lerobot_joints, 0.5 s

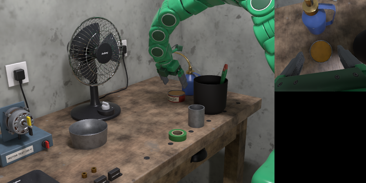R joints -14 11 14 22 -57 24 -65, 670 -143 84, -1 -50 -87, -100 0 1, 94. Camera -173 984 523, 65 -68 -32, -73 -68 -4
{"j1.pos": -14.4, "j2.pos": 10.9, "j3.pos": 13.7, "j4.pos": 21.6, "j5.pos": -57.2, "j6.pos": 23.7, "j7.pos": -64.8, "grip.pos": 100}

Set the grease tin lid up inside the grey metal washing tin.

{"j1.pos": -11.8, "j2.pos": 12.0, "j3.pos": 12.9, "j4.pos": 22.4, "j5.pos": -58.2, "j6.pos": 21.8, "j7.pos": -61.9, "grip.pos": 100}
